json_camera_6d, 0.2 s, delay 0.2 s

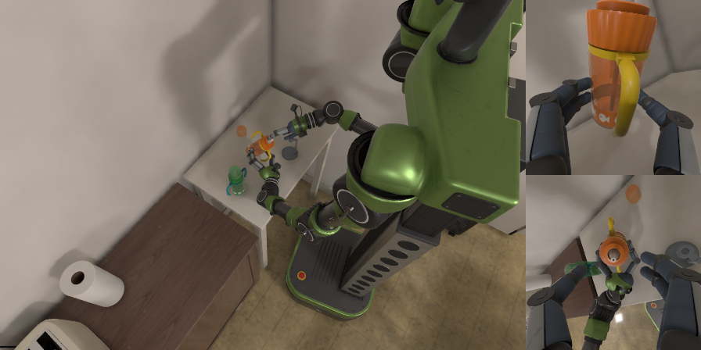R 64 -157 1275, -64 27 72, 71 -17 69, 76, tips 0 -47 145, 12 46 147, -12 46 147. L -20 -108 1384, -43 -88 21, 74 -20 64, 55, tips 0 36 145, 12 -36 146, -12 -36 147. Camera 2048, -2 -50 -86
{"right": {"position": [0.064, -0.157, 1.275], "rotation": [-0.307, -0.948, 0.082, 0.706, -0.170, 0.687], "gripper": 0.076, "thumb": [0.000, -0.047, 0.145], "index": [0.012, 0.046, 0.147], "middle": [-0.012, 0.046, 0.147]}, "left": {"position": [-0.020, -0.108, 1.384], "rotation": [0.520, -0.431, -0.737, 0.740, -0.203, 0.641], "gripper": 0.055, "thumb": [0.000, 0.036, 0.145], "index": [0.012, -0.036, 0.146], "middle": [-0.012, -0.036, 0.147]}}

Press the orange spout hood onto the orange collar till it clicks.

{"right": {"position": [0.043, -0.190, 1.291], "rotation": [-0.403, -0.915, 0.029, 0.712, -0.294, 0.637], "gripper": 0.076, "thumb": [0.000, -0.047, 0.145], "index": [0.012, 0.047, 0.147], "middle": [-0.012, 0.046, 0.147]}, "left": {"position": [-0.020, -0.105, 1.406], "rotation": [0.238, -0.544, -0.804, 0.781, -0.384, 0.492], "gripper": 0.040, "thumb": [0.000, 0.012, 0.140], "index": [0.012, -0.016, 0.141], "middle": [-0.012, -0.016, 0.143]}}
